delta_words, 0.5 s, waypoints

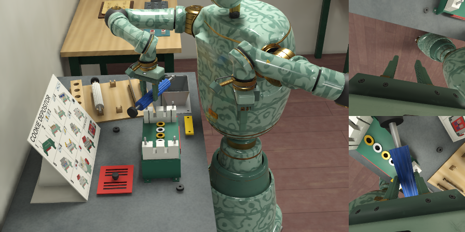R -112 908 1491, 0 100 1, -86 0 51, 37. L 178 797 1152, 1 100 0, -2 0 100, 42. Base. Camera 1125, -1 56 83, 100 2 0

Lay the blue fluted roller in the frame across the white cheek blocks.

R right 53 down 27 near 100 ccw 30 tipright 1 close 12 L right 0 tipaway 0 B500500500
